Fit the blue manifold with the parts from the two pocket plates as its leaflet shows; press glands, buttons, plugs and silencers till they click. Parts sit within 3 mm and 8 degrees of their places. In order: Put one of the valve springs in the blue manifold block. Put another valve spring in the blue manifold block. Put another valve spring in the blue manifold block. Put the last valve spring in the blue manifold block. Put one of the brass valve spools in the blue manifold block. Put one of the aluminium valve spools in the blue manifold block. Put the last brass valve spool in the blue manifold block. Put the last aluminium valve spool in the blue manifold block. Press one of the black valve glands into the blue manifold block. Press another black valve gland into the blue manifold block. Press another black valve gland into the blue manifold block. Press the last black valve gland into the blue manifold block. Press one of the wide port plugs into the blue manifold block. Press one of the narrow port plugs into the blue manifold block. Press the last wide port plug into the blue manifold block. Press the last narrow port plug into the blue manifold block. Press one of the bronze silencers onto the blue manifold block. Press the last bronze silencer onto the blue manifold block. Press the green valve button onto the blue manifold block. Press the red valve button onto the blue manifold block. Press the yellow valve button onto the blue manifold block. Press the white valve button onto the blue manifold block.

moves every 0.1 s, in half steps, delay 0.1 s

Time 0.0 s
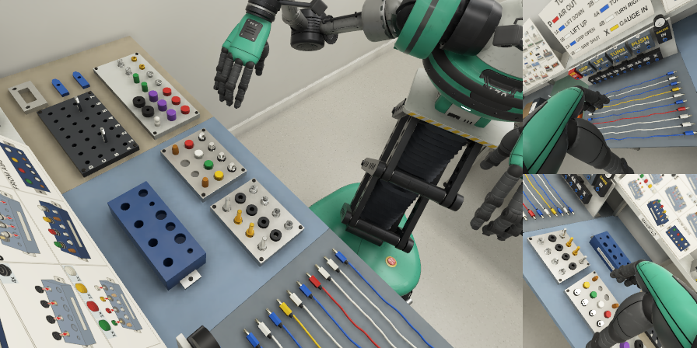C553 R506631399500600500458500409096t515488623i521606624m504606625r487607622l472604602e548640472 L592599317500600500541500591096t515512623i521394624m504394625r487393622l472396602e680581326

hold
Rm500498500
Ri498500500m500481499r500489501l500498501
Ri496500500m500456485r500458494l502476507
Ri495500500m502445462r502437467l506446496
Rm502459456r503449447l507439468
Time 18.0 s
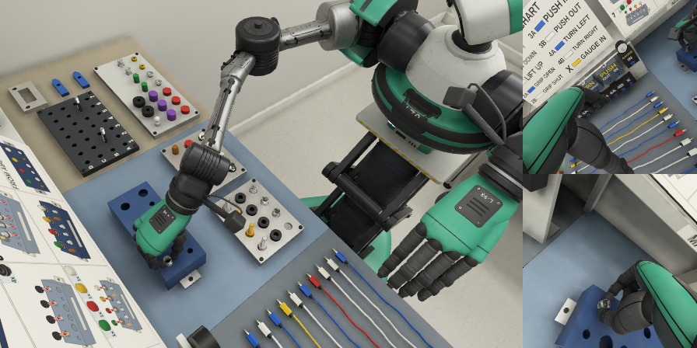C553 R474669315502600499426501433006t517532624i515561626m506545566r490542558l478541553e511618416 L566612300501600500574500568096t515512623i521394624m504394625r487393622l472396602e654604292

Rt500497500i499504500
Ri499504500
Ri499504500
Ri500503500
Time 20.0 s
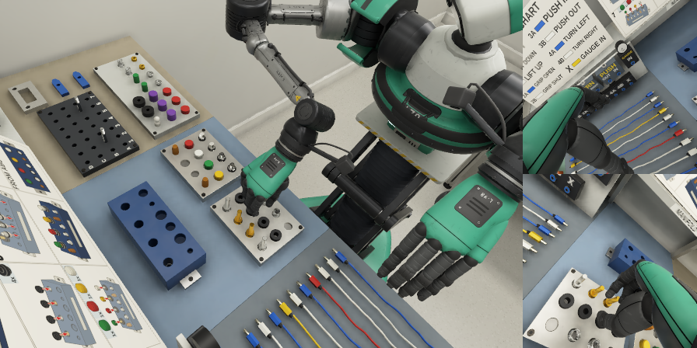C553 R523665346499600499426499433011t516528624i515566626m507543573r490540565l478540559e504616441 L566612300501600500574500568096t515512623i521394624m504394625r487393622l472396602e654604292

R533554519
R513546507
R504532503500500500500
R501518502
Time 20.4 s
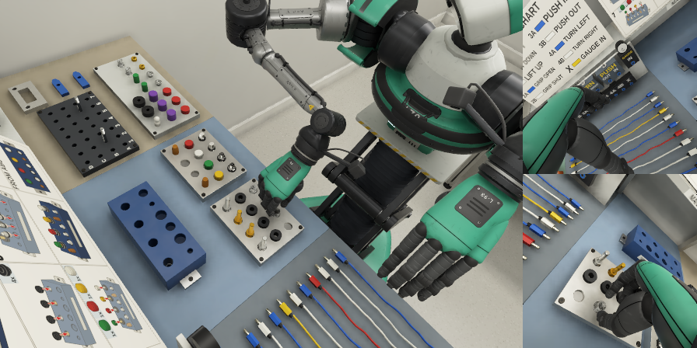C553 R529675350500600500426500433011t516528624i515565626m507543574r490540566l479539559e504620441 L566612300501600500574500568096t515512623i521394624m504394625r487393622l472396602e654604292

R500508500
hold
hold
hold
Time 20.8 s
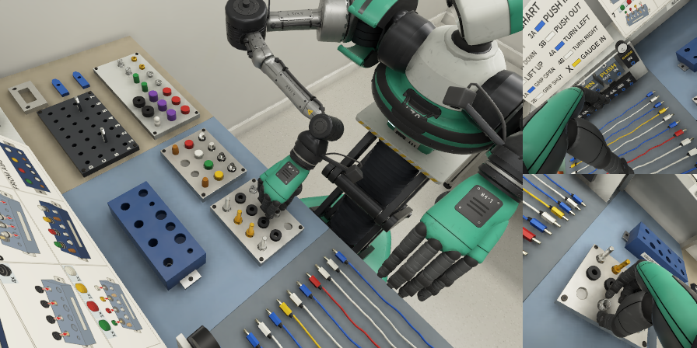C553 R529677350500600500426500433011t516528624i515565626m507543574r490540566l479539559e504621441 L566612300501600500574500568096t515512623i521394624m504394625r487393622l472396602e654604292

Rt499505500i500495500
hold
Rt500505500i501494500
Rt500505500i501494500
Rt500502499i500497499
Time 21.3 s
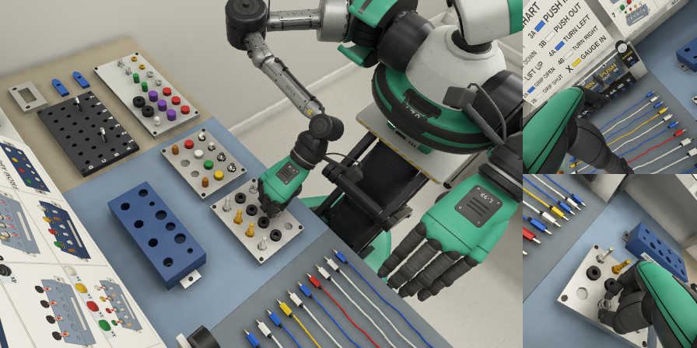C553 R529677350500600500426500433005t515533625i516561626m507543574r490540566l479539559e504621441 L566612300501600500574500568096t515512623i521394624m504394625r487393622l472396602e654604292

Rt501506498i501493498m500500498r500501498l500500498
Rm500500497r500500497
Rt501508498i501493498m500500497l501500497
Rm500500497r500500497
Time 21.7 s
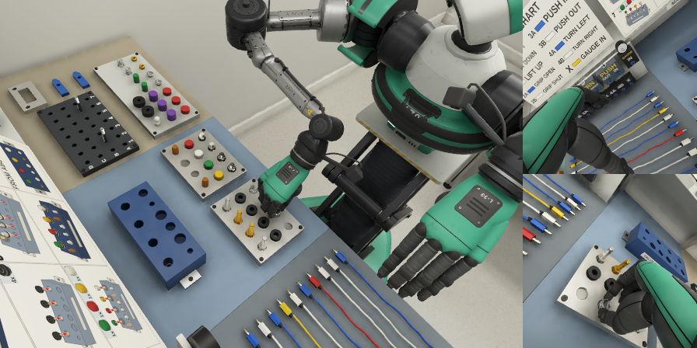C553 R529677350500600500426500433004t515533624i516560626m507544571r490540563l479539557e504621441 L566612300501600500574500568096t515512623i521394624m504394625r487393622l472396602e654604292

Rm500500497r500500497l501501498
Rm500500497l500500498
R500496500m500500497r500501497l500500498
R500488500
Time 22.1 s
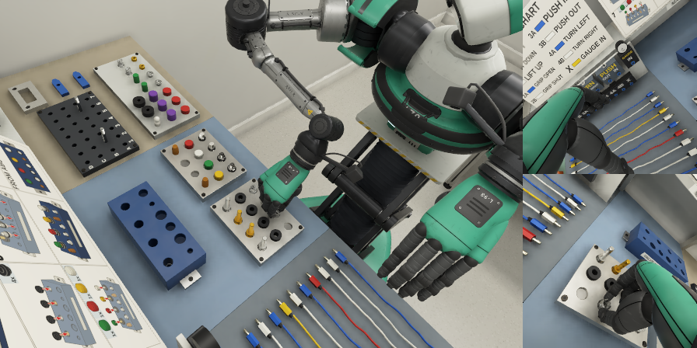C553 R529677350500600500426500433004t515533624i516560626m507544568r490540560l479539555e504621441 L566612300501600500574500568096t515512623i521394624m504394625r487393622l472396602e654604292

R498474501m500500498l500501499
R495454498
R477442491r500501499l500501499e497470506
R449440479e497466508
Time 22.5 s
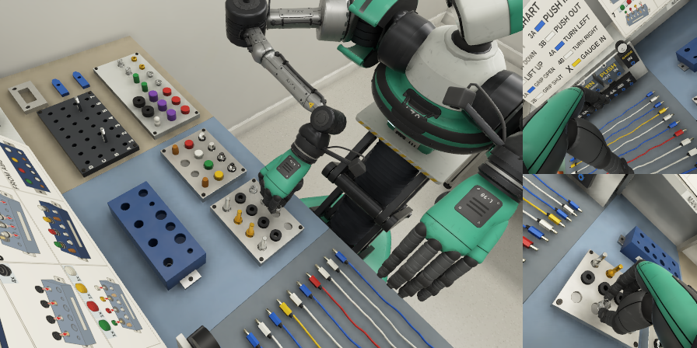C553 R527669349500600500426500433004t515533624i516560626m507544566r490541559l478540553e504617441 L566612300501600500574500568096t515512623i521394624m504394625r487393622l472396602e654604292

R420452467
R403472460
R395490458
R391496455e501498488
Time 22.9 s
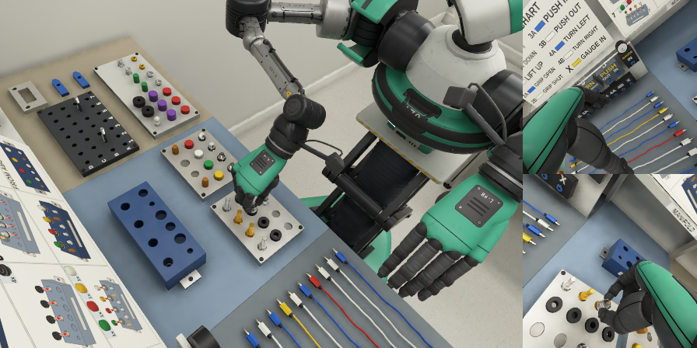C553 R509662342500600500426500433004t515533624i516560626m507544566r490542558l478541553e504614441 L566612300501600500574500568096t515512623i521394624m504394625r487393622l472396602e654604292

R389500456e501496481
R391500455
R391500455
R391500455
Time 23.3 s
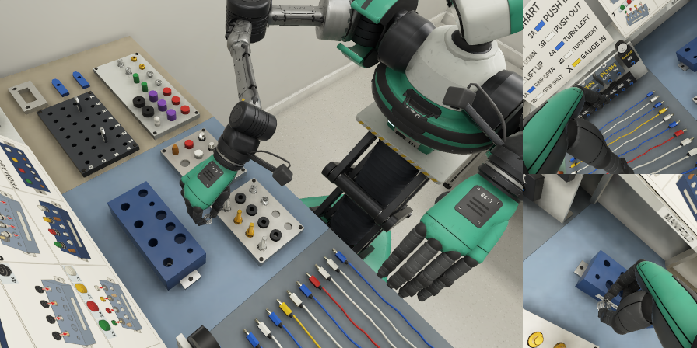C553 R486662333500600501426501433004t515533624i516560626m507544566r490542558l478541553e505614435 L566612300501600500574500568096t515512623i521394624m504394625r487393622l472396602e654604292

R397504459
R409510464e512504449
R434518473e512504458
R462522484
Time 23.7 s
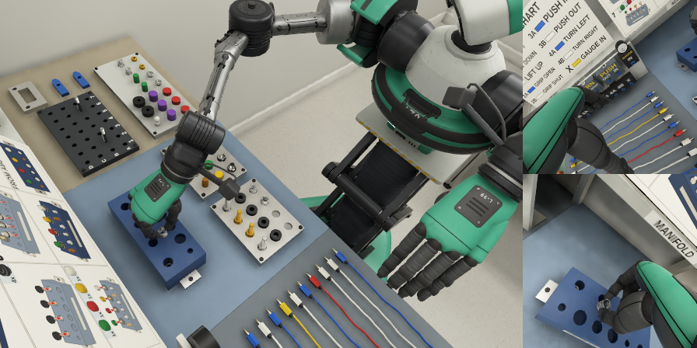C553 R467664326500600501426501433004t515533624i516560626m507544566r490542558l478541553e507615425 L566612300501600500574500568096t515512623i521394624m504394625r487393622l472396602e654604292

R487518493
R497512499
hold
hold
